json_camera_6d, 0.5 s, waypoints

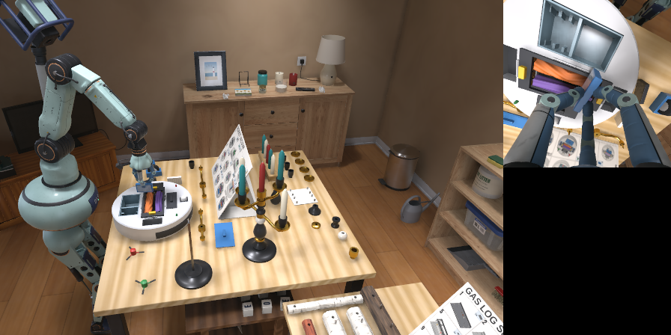R -471 67 1613, -2 85 53, -4 -53 85, 16, tips 0 -13 148, 14 10 148, -14 10 148. Base. Camera 1080, 2 -85 -53
{"arm": {"position": [-0.471, 0.067, 1.613], "rotation": [-0.999, 0.003, -0.045, -0.039, -0.528, 0.848], "gripper": 0.016, "thumb": [0.000, -0.013, 0.148], "index": [0.014, 0.010, 0.148], "middle": [-0.014, 0.010, 0.148]}, "base": [0.000, 0.000, 0.000]}

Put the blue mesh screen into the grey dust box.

{"arm": {"position": [-0.525, 0.118, 1.561], "rotation": [-0.983, 0.073, -0.166, -0.180, -0.517, 0.837], "gripper": 0.001, "thumb": [0.000, 0.003, 0.140], "index": [0.008, -0.002, 0.143], "middle": [-0.009, -0.002, 0.143]}, "base": [0.000, 0.000, 0.000]}
